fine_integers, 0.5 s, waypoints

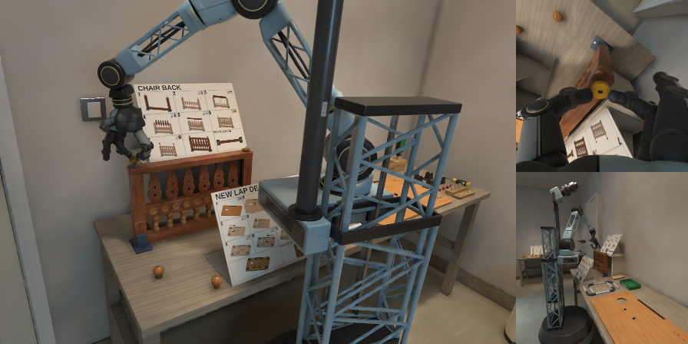R 435 575 1082, 10 -12 -99, 75 66 0, 23, tips 0 -27 158, 30 96 176, 0 20 160, -30 97 176. Base. Camera -725 641 1469, 85 -38 -35, -39 -92 6
43515,57475,108184,12384,27358,-974,2318,0,-2679,15837,3034,9555,17620,0,1969,16036,-3034,9735,17562,0,0,0

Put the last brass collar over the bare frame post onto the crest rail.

43757,57210,107275,12389,27361,-970,821,0,-2011,15533,3034,9547,17627,0,1047,15610,-3034,9749,17562,1,0,0
